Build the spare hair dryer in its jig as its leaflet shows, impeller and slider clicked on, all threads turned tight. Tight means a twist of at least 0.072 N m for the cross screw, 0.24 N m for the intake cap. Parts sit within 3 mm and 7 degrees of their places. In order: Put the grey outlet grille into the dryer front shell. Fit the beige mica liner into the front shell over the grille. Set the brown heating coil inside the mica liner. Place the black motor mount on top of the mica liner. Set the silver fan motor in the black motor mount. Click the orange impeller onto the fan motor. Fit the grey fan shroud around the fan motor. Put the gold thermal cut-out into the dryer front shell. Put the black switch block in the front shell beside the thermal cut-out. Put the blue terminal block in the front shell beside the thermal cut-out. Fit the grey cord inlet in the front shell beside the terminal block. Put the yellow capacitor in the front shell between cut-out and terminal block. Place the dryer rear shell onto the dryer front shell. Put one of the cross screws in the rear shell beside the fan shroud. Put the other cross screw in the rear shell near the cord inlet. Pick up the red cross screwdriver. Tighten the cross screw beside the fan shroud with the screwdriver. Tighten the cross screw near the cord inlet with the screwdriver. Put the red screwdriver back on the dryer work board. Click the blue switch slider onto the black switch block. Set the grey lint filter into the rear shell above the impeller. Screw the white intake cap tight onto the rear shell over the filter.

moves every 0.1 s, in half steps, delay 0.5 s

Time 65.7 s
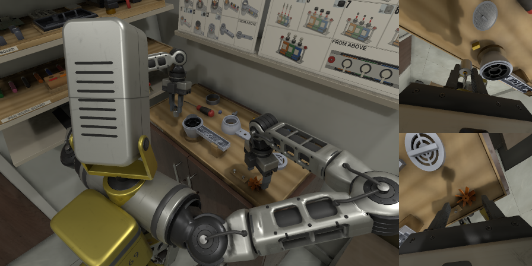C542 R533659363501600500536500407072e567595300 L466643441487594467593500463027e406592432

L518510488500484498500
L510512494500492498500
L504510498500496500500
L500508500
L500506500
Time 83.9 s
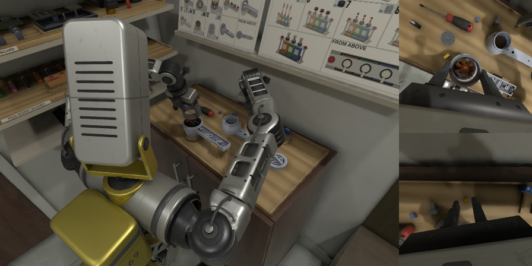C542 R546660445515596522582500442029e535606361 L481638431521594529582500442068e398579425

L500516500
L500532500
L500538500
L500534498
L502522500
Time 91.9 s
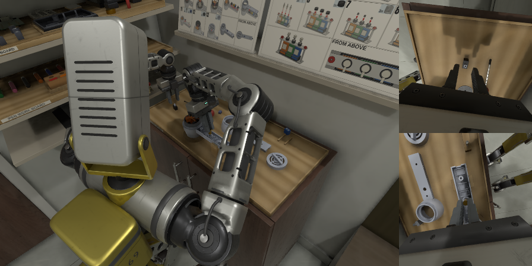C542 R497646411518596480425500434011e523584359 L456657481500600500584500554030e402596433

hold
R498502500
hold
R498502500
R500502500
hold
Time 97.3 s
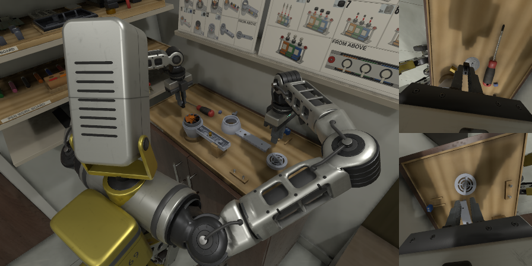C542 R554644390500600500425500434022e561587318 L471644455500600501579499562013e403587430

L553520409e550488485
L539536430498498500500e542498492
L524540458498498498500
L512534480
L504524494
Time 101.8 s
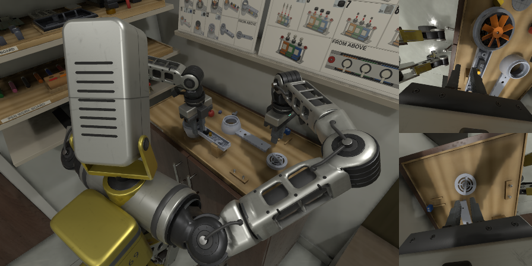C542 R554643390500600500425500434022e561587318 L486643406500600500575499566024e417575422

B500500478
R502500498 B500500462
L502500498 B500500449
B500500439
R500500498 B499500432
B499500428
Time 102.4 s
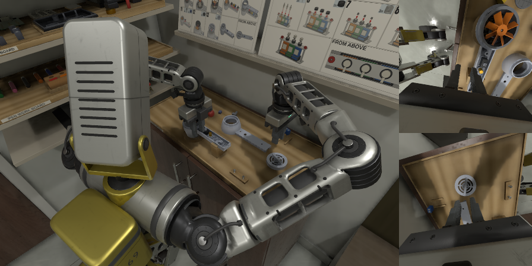C542 R555643387500600500423500436022e561587314 L489643405500600500577500564024e420575423

R500500498500502500500 B500500430
B501500435
B500500444
B500500456
R500500502 B500500471
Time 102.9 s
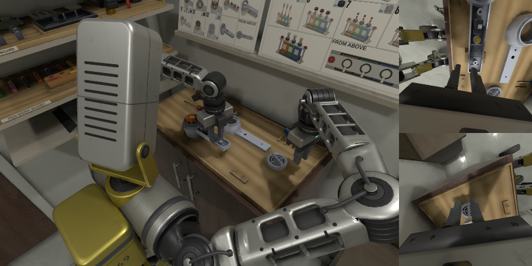C542 R568643359500600500411500455022e556587287 L507643392500600500590500544024e444575425

R500500504 B500500486
R500500504500498500500 L500502502
L498500502
hold
hold
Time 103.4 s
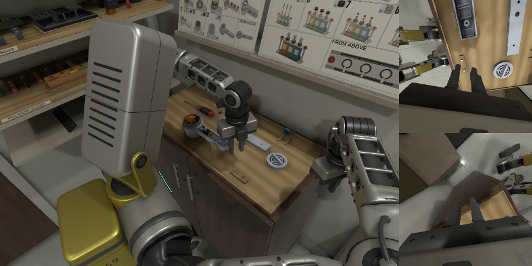C542 R573643334500600500404500473022e548587267 L519643378500600500596500527024e464575423

hold
Le498494496
Le494476484
Le490462472
Le488460466
Le490466468
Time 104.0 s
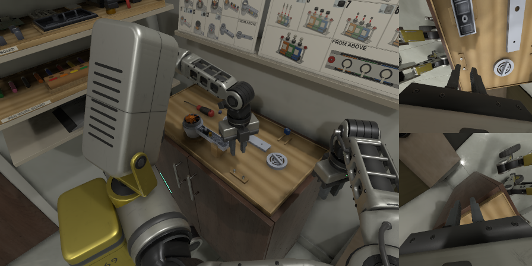C542 R573643334500600500404500473022e548587266 L519643378500600500597500526024e464575423

hold
hold
hold
L484508486504516500514
L468514470506534502500
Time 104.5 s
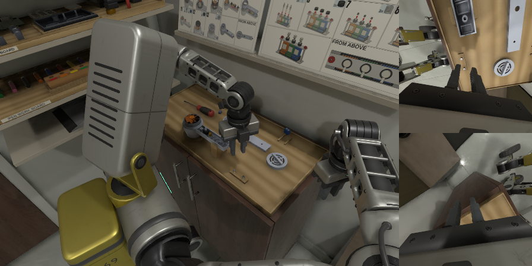C542 R573644334500600500404500473022e548587266 L519643378500600500597500526024e462567417

L462520464508550502500e506492486
L470524470510558500500
L500526496512562498500
L534526526512564498500
L561526547512562498500
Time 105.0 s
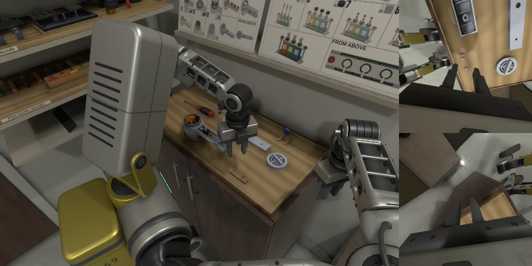C542 R573643334500600500404500473022e548587266 L516645375500600502599500514038e462566416

L573524557510558496500e522536518
L579522563508554494500e518536518
L583520567508550494500e518538520
L589518571506542494500e522542520
L593514575504536494500e524544516
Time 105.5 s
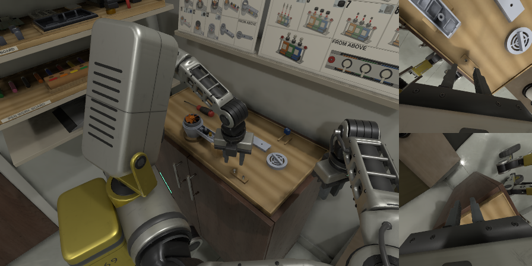C542 R573644334500600500404500473022e548587266 L519652377505599512591500459038e467570416

L595512579504530494500e526548510
L593514579504526494500e532550502
L591516575504524494500e536552496
L585514569504524494500e538550490
L565510553502518496500
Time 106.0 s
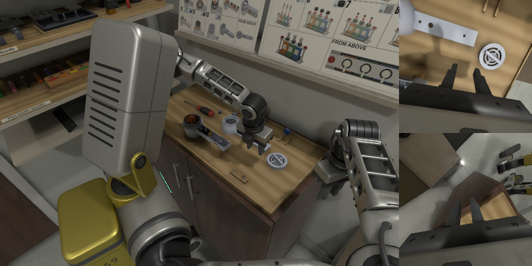C542 R573643334500600500404500473022e548587266 L542657395515598513566500424038e473581421

L546506537502512496500
L534502526502508496500
L528500522500508498500
L526500522500508498500
L526498520500506498500
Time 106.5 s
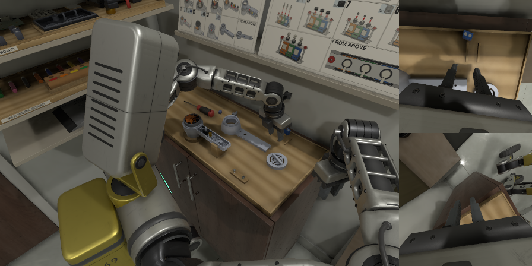C542 R573643334500600500404500473022e548587266 L564661414521597512548500412038e482595419

L524496518502506498500
L520496516
L514498512500502498500
L508500506500502500500
hold
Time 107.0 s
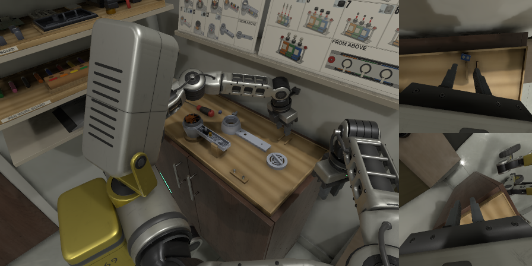C542 R573643334500600500404500473022e548587266 L572661420524597510541500409038e487601416

hold
hold
L504510502500500498500
L506518502
L506518502
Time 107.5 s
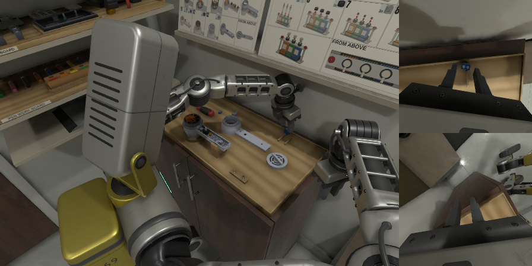C542 R573643334500600500404500473022e548587266 L575660423524596510538500408038e490604413

L504510500
hold
hold
L500500500500500500478
hold
hold
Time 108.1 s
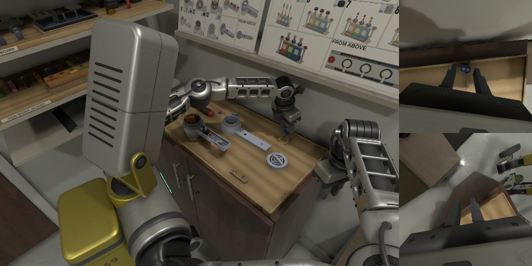C542 R573643334500600500404500473022e548587266 L576663423525596510538500408038e490606412

hold
L500500500500500500493
L500500500500500500504
hold
hold
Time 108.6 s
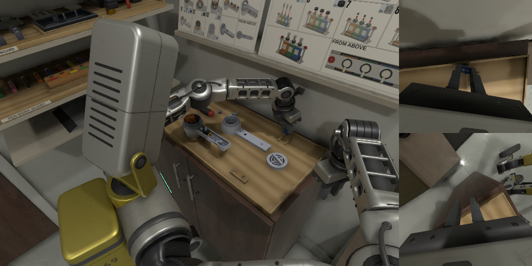C542 R573643334500600500404500473022e548587266 L576664423525596510538500408021e490606412

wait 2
L496486500500498500500
L492474498500494500500
L486478496500488500500
L480492496500484500500e484474514
L478500496500484500500
L478500494500484500500
L478500496500482500500
L478500494498482500500
L478500494498484500500
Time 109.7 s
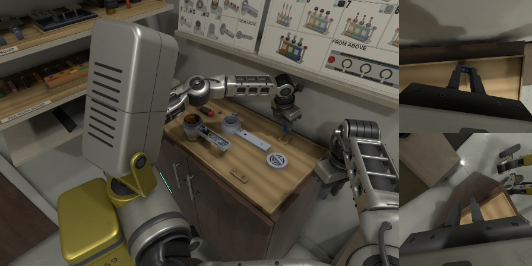C542 R573643334500600500404500473022e548587266 L574660423524596512544500410021e488602415

L478498494500484502500
L478498496500484502500
L478496496500484500500
L476496496500482500500
L478496494500482500500
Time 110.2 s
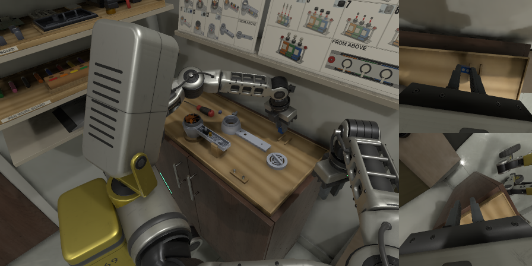C542 R573643334500600500404500473022e548587266 L568660421523596515558499418021e484597418

L478494494500484500500
L478492494500484500500e490478500
L472488494500478502500
L462486490500472502500
L444482487500460500500
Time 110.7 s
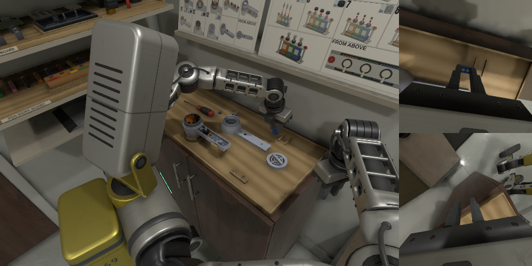C542 R573643334500600500404500473022e548587266 L562659420520596519570500428021e481593420

L430474483500448500500e466472516
L422470481498440500500e464470514
L420470481498438500500
L418470479500438502500
L418472477500438502500
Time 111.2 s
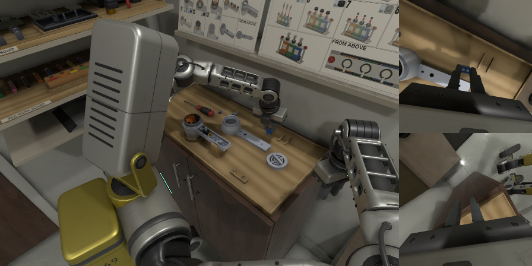C542 R573644334500600500404500473022e548587266 L554657418515596522583500445021e476586421

L418472477500438502500
L418472477498438502500e460464496
L418476477498438502500
L420482477500440502500
L432490481500448500500
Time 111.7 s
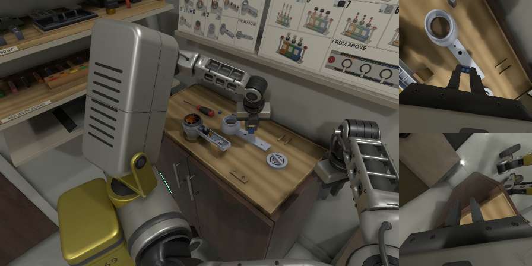C542 R573644334500600500404500473022e548587266 L533649413502596527600499497021e466577424

L446498485500458500500
L464506488498470502500
L478510492498482502500
L490512496500492500500
L496510498
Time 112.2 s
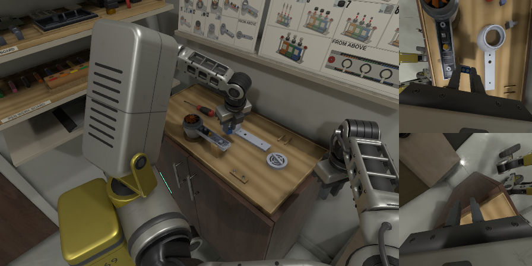C542 R573643334500600500404500473022e548587266 L511643407487596523587499550021e455569424

L498508500
L500506500
L500504500500498500500
hold
L500500500500500500500
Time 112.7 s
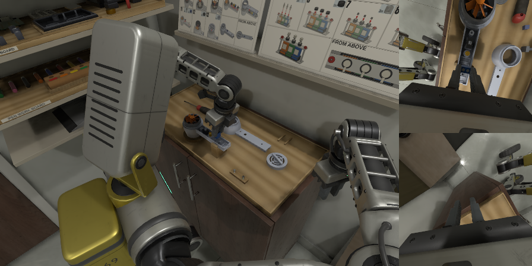C542 R573643334500600500404500473022e548587266 L504645404483596520575500566021e452569425

hold
L500502500
L502510500
L502518502e508500498
L500516502
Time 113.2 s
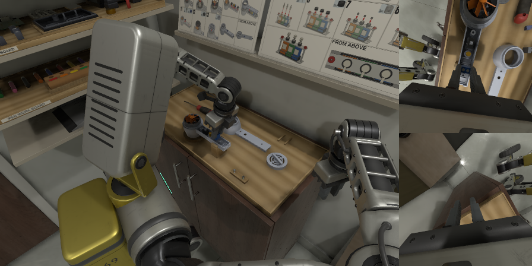C542 R573643334500600500404500473022e548587266 L504646404483596520575500566021e453569425

L500508500
hold
L500504500
hold
L498504498
L500504498
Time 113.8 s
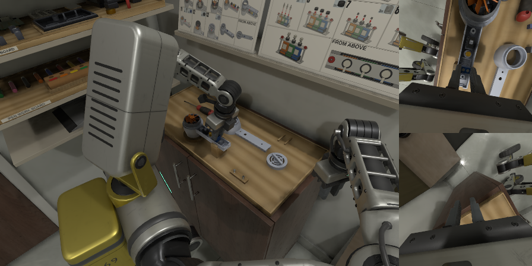C542 R573643334500600500404500473022e548587266 L504649405483596520575499566021e454569425

L500506498
L500508498
L500512500
hold
L500512500
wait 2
L500504500500502502500
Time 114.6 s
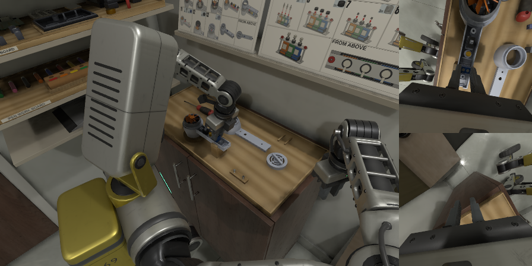C542 R573643334500600500404500473022e548587266 L504649404483596521575499567021e454569424

L500498500502502504500
L502500500
L502502500
hold
L500502502
L498504502
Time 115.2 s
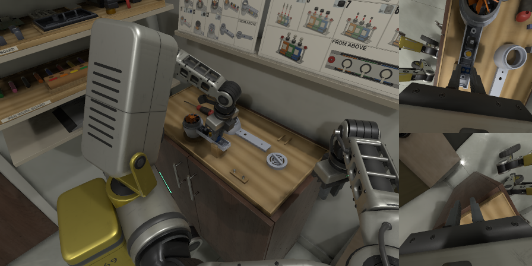C542 R573644334500600500404500473022e548587266 L504649404482596521575499566021e455569424

L498504500
hold
L498504498
L500504498
hold
L500506500
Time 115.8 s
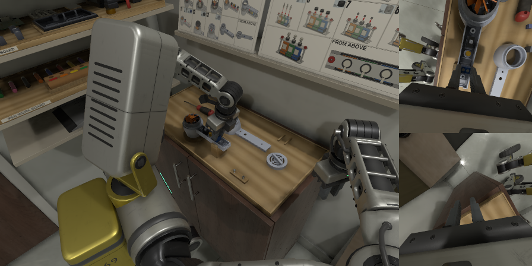C542 R573643334500600500404500473022e548587266 L504649404482596522575499566021e455569424

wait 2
L498502500
L498498500500502502500
L500500500
L502502502
hold
L500502504
